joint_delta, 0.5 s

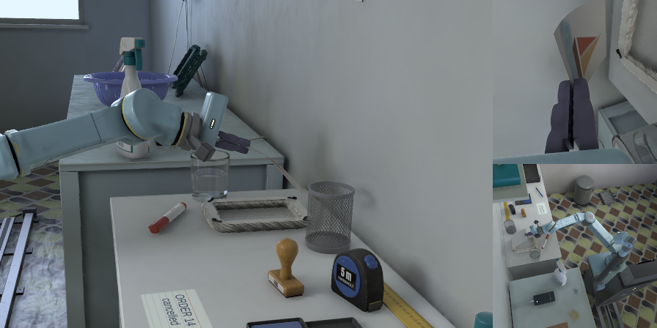R joints -28 72 98 78 81 -40 131, 313 711 941, 1 96 -29, 9 -29 -95, 1. Torso joints 281. Base. Camera 1372 442 1207, -93 24 -26, 25 97 3

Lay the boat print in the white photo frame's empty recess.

R516516482544514464575499 B500500500
